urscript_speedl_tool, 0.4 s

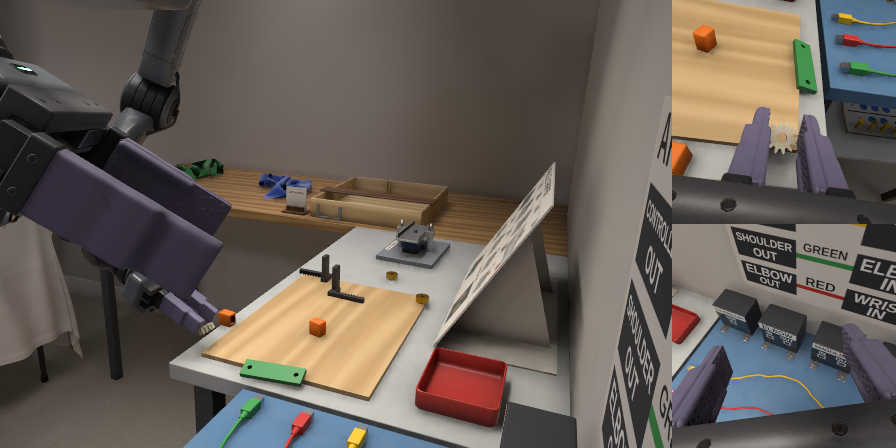R -72 85 266, 83 55 8, 15 -9 -98, 94. L -202 387 766, 82 46 -35, -41 3 -91, 26. Base. Camera 1263, 1 28 96, 100 -3 0

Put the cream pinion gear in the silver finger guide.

speedl(in_tool([0.000, 0.000, 0.000, 0.00, 0.00, 0.00]), a=5) # right
rq_move(0) # right
speedl(in_tool([0.090, -0.166, 0.007, 0.04, -0.11, -0.04]), a=5) # left
rq_move(255) # left
set_base([0.000, 0.000, 0.000])
